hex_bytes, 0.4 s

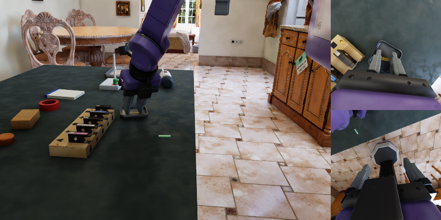R 140 2 745, 0 100 0, 23 0 97, 94. L -84 262 753, -23 87 43, 88 0 48, 27. Camera 284, 1 34 94, 100 -2 0

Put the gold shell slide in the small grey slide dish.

8008008008008008000008008008008008008008CB
